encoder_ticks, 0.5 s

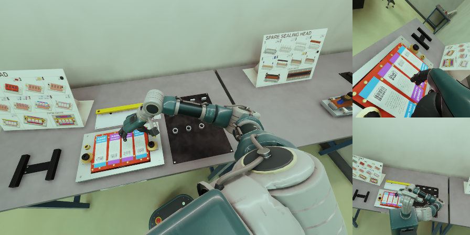R joints 35 40 -51 111 64 -65 -22, 450 -26 967, 3 -1 -100, 28 96 0, 96, tips 16 -12 123, 23 103 125, 6 105 125, -10 40 66, -21 39 60. Torso joints 832. Base. Head -30 56. Camera 115 -39 1541, 48 -28 -83, -50 -87 0
2446,2505,1465,3316,2772,1310,1796,96,16,-12,123,23,103,125,6,105,125,-10,40,66,-21,39,60,832,0,0,2048,1708,2686

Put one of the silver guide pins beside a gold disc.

2468,2544,1526,3202,2831,1333,1776,59,15,7,124,23,75,125,6,80,125,-10,40,66,-21,39,60,832,0,0,2048,1710,2685
